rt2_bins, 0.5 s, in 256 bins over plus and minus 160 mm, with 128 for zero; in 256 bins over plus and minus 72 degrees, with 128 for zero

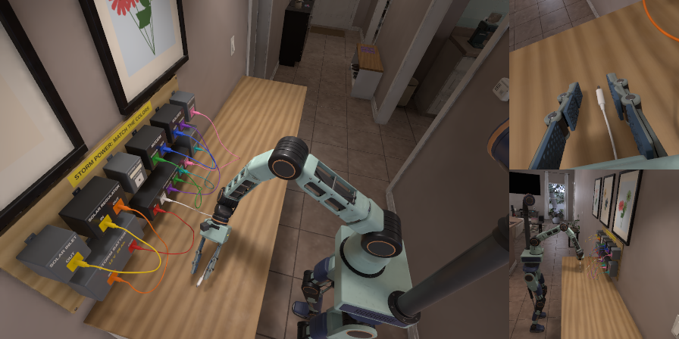R 560 136 70, 12 77 -62, 99 -15 1, 40. Base. Camera 342 470 992, 12 -69 -71, -97 -24 7

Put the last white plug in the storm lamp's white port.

0 129 131 100 128 128 128 199 128 128 128
